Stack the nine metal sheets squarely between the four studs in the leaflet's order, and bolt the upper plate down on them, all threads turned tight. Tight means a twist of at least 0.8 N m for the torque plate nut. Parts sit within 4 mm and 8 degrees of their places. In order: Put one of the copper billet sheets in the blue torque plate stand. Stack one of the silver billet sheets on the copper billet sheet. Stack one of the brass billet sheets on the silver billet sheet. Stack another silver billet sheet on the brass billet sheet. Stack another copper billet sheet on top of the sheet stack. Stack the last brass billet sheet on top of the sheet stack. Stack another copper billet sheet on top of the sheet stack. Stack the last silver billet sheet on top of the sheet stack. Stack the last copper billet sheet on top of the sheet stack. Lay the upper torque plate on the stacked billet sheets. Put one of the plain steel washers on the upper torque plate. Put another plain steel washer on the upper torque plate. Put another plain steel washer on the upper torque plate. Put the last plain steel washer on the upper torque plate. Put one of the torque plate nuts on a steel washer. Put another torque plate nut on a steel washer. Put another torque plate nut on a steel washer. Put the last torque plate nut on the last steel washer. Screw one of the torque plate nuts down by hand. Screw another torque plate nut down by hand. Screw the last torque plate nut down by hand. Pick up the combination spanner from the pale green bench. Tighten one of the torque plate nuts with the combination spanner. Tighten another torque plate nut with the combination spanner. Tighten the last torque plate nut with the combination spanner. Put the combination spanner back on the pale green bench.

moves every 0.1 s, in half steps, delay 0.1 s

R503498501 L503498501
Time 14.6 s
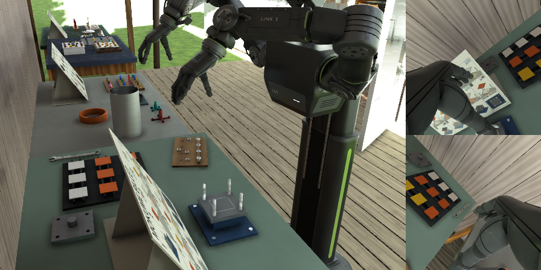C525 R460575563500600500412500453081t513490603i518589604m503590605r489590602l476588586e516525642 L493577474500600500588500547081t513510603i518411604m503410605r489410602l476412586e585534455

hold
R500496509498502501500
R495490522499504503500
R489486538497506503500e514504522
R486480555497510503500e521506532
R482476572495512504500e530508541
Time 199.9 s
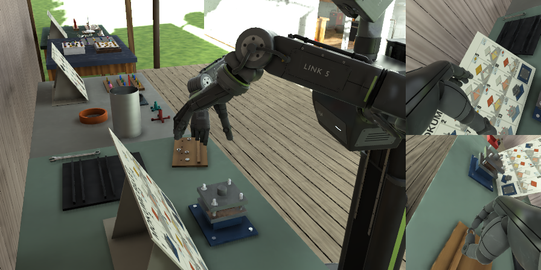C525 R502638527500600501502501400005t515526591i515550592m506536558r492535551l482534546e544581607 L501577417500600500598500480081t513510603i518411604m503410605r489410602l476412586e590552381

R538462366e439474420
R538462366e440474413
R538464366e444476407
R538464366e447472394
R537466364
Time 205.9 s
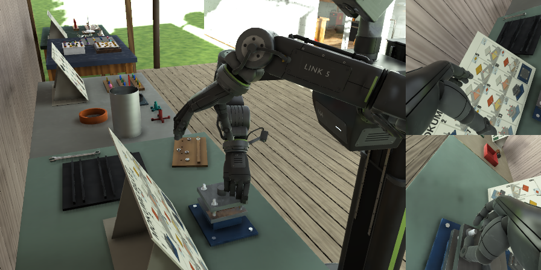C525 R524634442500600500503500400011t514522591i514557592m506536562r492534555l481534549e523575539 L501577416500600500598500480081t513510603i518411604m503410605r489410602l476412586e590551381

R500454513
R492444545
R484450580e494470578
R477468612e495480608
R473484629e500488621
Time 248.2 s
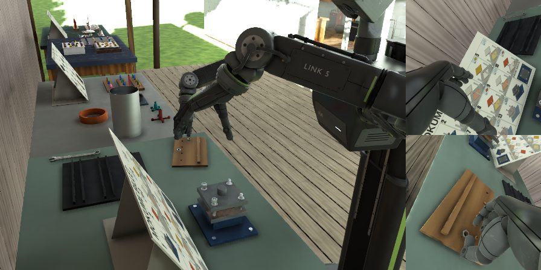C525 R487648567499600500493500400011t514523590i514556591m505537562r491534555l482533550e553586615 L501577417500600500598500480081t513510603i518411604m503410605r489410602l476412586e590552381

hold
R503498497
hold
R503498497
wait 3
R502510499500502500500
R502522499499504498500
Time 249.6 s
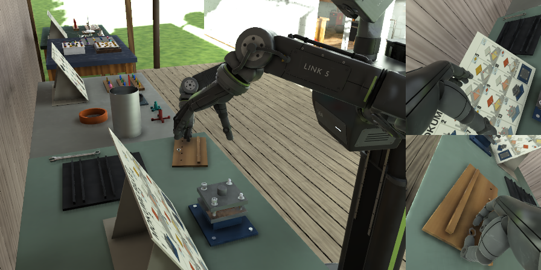C525 R487653566500600500490500400011t514523590i514556591m505537562r491534555l482533550e553588614 L501577417500600500598500480081t513510603i518411604m503410605r489410602l476412586e590552381

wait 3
R503500501
hold
R502502499
Rt500505500i500495500
hold
hold
Ri500495500
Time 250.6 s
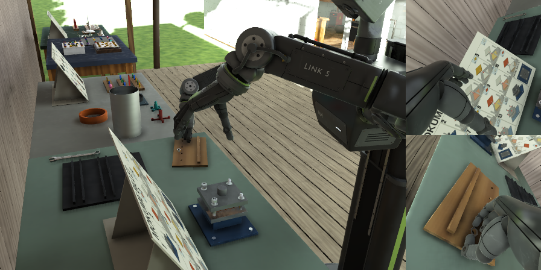C525 R487654566500600500490500400006t514526590i515553591m505537562r491534555l482533550e553589614 L501577417500600500598500480081t513510603i518411604m503410605r489410602l476412586e590552381

hold
Rt500497500i500500501
Rt500500499i500499499m500500499r500500499l500500499
R503502501m500500498r500500498l501500498
Rt501503499i501497499m500500497
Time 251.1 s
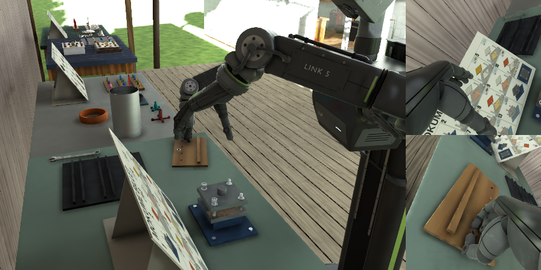C525 R487654566500600500490500400005t514526590i515550591m505537562r491534555l482533550e553589614 L501577417500600500598500480081t513510603i518411604m503410605r489410602l476412586e590552381

Rr500500498l501500498
Rm500500497r500500498
Rr500500498l500501498
Rr500501498
hold
R502498499
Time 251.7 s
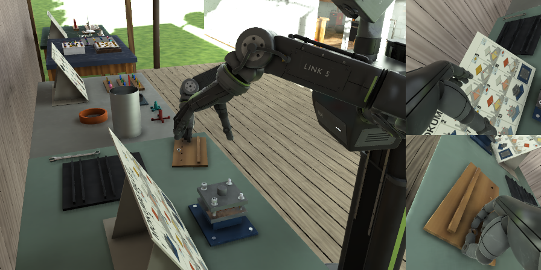C525 R487654566500600500490500401004t515527590i516549591m505537557r492535551l482533546e553589614 L501577417500600500598500480081t513510603i518411604m503410605r489410602l476412586e590552381

R503490501
R502480499
R505462491
R509450476
R518448443
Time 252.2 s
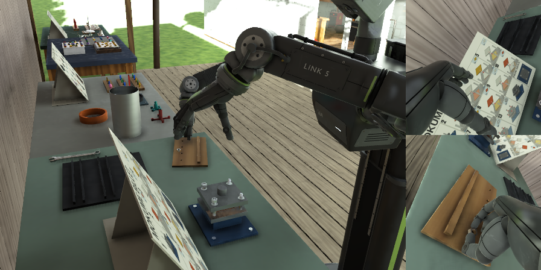C525 R487651565500600500490500401004t515527590i516549591m505537557r492535550l482534546e553588615 L501577417500600500598500480081t513510603i518411604m503410605r489410602l476412586e590552381

R527454411500502500500
R535460385
R539464374499502498500e474486481
R540466372499502498500e462484471
R540466372
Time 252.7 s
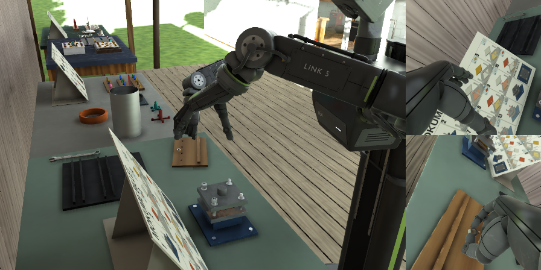C525 R493642546500600500489500401004t515527590i516549591m505537557r492535550l482534546e552585614 L501577417500600500598500480081t513510603i518411604m503410605r489410602l476412586e590552381

R540466372
R540466372498502501500
R543468373
R542466371498504501500e445480437 Le498502501
R541468373e442474430
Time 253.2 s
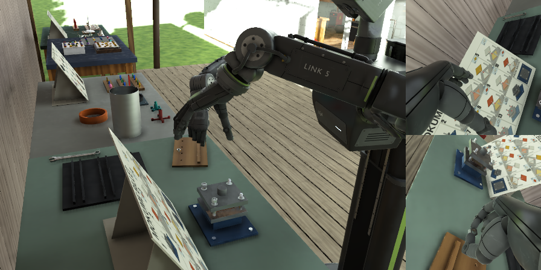C525 R501635519500600501487501401004t515527590i516549591m505537557r492535550l482534546e542582605 L501577417500600500598500480081t513510603i518411604m503410605r489410602l476412586e590552381

R541466373
R541468373500502500500
R541468373
R541470373498502501500
R540472372498502501500e456476390
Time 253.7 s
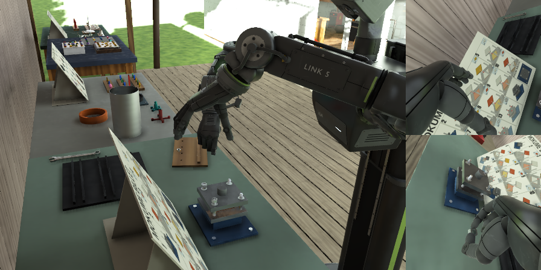C525 R509629493500600501486501401004t515527590i516549591m505537557r492535550l482534546e531577589 L501577417500600500598500480081t513510603i518411604m503410605r489410602l476412586e590552381

R540476372498504501500
R542482371
R542488371
R542492371498502501500
R541496373e493494375
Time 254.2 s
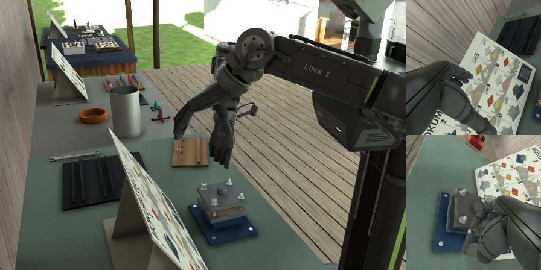C525 R517625465501600501484501401004t515527590i516549591m505537557r492535550l482534546e523573565 L501577416500600500598500480081t513510603i518411604m503410605r489410602l476412586e590552381

R538498381498502501500
R532502402498502501500
R526506427
R516506458
hold
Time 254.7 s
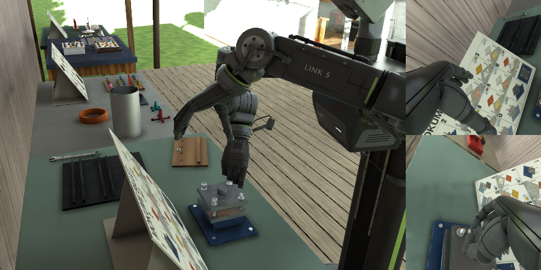C525 R524625444501600501483501402004t515527590i516549591m505537557r492535550l482534546e523573542 L501577416500600500598500480081t513510603i518411604m503410605r489410602l476412586e590552381

hold
R501500502
hold
hold
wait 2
R501498506
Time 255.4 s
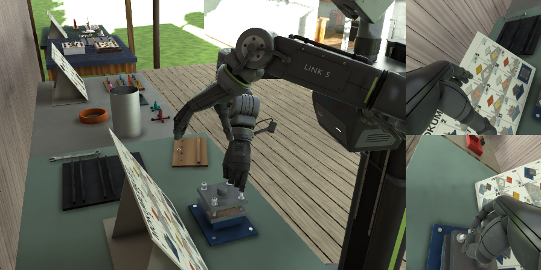C525 R524626442500600501483501402004t515527590i516549591m505537557r492535550l482534546e523573540 L501577416500600500598500480081t513510603i518411604m503410605r489410602l476412586e590552381

hold
hold
hold
hold
R501508502497498499500
R503518501496494500500
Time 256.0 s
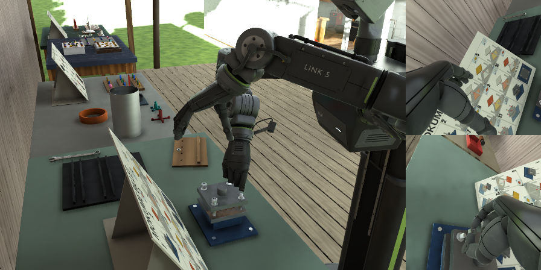C525 R524626443500600501483501402004t515527590i516549591m505537557r492535550l482534546e523573540 L501577416500600500598500480081t513510603i518411604m503410605r489410602l476412586e590552381

R503524501496490500500
R503526501496488500500
hold
hold
R502502504
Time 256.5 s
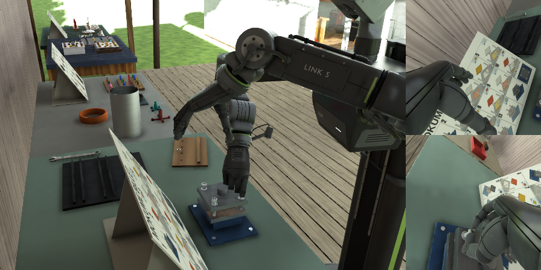C525 R524630442501600498489498401004t515527590i516549591m505537557r492535550l482534546e523577541 L501577416500600500598500480081t513510603i518411604m503410605r489410602l476412586e590552381

hold
hold
R501506502
R501512502
hold
hold
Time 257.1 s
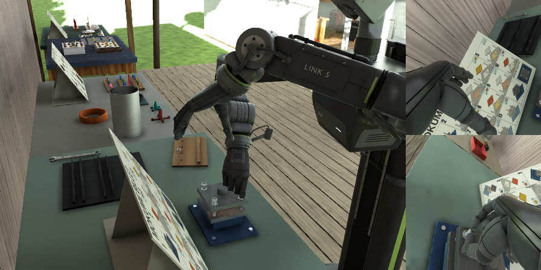C525 R524631442501600498489498401004t515527590i516549591m505537557r492535550l482534546e523578541 L501577416500600500598500480081t513510603i518411604m503410605r489410602l476412586e590552381

hold
R503500503t500503499i500497499
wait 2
Rt500501500i500498500
Rt500499500i501500500
Ri500501500
Rt500498500i500502500
Rt500497500i499502500
R501498502t500497500i500503500
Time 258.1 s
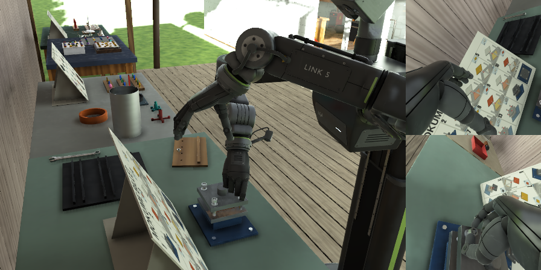C525 R524632442501600498489498401006t515525590i515551592m505537557r492535550l482534546e523579541 L501577416500600500598500480081t513510603i518411604m503410605r489410602l476412586e590552381

Ri499505499m500500501r500500501l500500501
Rm500500503r500500502
Ri499503500m500500504l500500502
Rm500500504r500500502
hold
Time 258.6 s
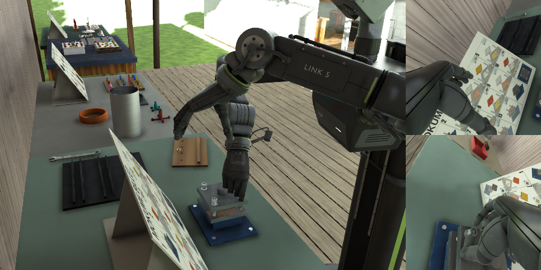C525 R524632442501600498489498401011t515523590i514556591m505536560r492535552l482534548e523579541 L501577416500600500598500480081t513510603i518411604m503410605r489410602l476412586e590552381

Rr500500502l500500501
Rl500500501
Rl500500501
Rr500499501
hold
R502496504
R500478509
R495458518500504500500
R483452545500510500500e496466544
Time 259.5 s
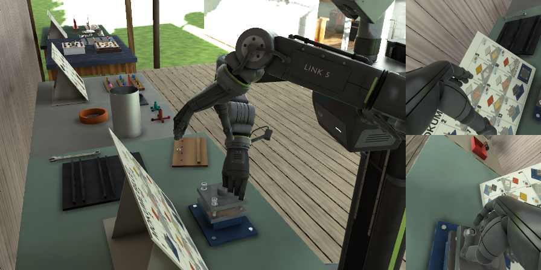C525 R524631443501600498489498401011t515523590i514557592m505536562r492534555l482534549e523579541 L501577416500600500598500480081t513510603i518411604m503410605r489410602l476412586e590552381

R470458578500518500500
R458474605500524500500
R451488619500526500500
R447496625502528499500e509490610
R447502625502528499500
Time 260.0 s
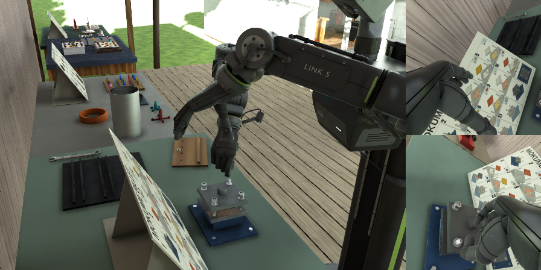C525 R516624460500600497475497403011t515523590i514557592m505536562r492534555l482534549e522573556 L501577417500600500598500480081t513510603i518411604m503410605r489410602l476412586e590552381

R447508625502528499500
R449514624502528499500
R447522625502528499500
R449528624502530499500e535508592
R448532623502528499500
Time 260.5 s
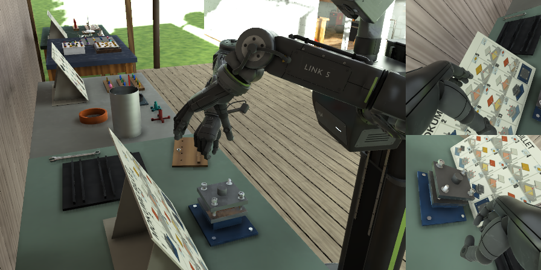C525 R505627485500600498456498410011t515523590i514557592m505536562r492534555l482534549e526574579 L501577416500600500598500480081t513510603i518411604m503410605r489410602l476412586e590552381

R450532622502528499500
R449534620502528499500
R449534620503528501500
R449534620503528501500
R448534621503528501500e542514558
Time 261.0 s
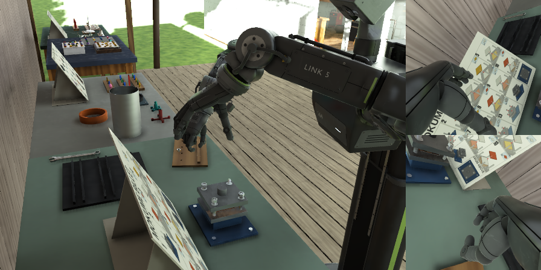C525 R494634510500600498439499421011t515523590i514557592m505536562r492534555l482534549e535577596 L501577417500600500598500480081t513510603i518411604m503410605r489410602l476412586e590553381

R450536622502528499500e540510548
R449536620502528499500e541508545
R452536617502526499500e534510535
R455536609503526501500
R464540585503520501500
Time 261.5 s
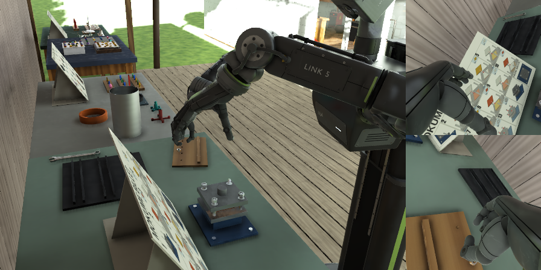C525 R483642535501600499425500434011t515523590i514557592m505536562r492534555l482534549e544580607 L501577417500600500598500480081t513510603i518411604m503410605r489410602l476412586e590552381

R478540557501514502500
R489530529
hold
hold
hold
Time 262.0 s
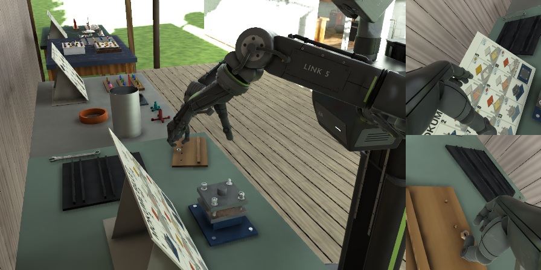C525 R479648544500600499420500440011t515523590i514557592m505536562r492534555l482534549e547582610 L501577417500600500598500480081t513510603i518411604m503410605r489410602l476412586e590552381

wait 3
R502498499
hold
hold
R501510497500494500500
R500522496502490499500
R500530496502490499500
R501530497500492500500
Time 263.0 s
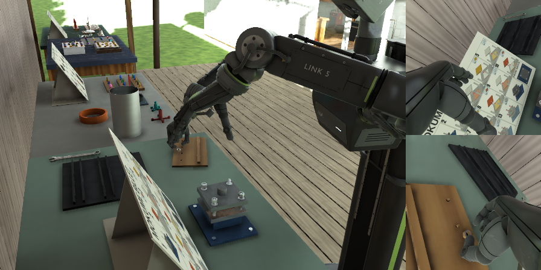C525 R478650544500600500422500438011t515523590i514557592m505536562r492534555l482534549e547583610 L501577417500600500598500480081t513510603i518411604m503410605r489410602l476412586e590552381

hold
R503510501
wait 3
R501500502
hold
R502502504
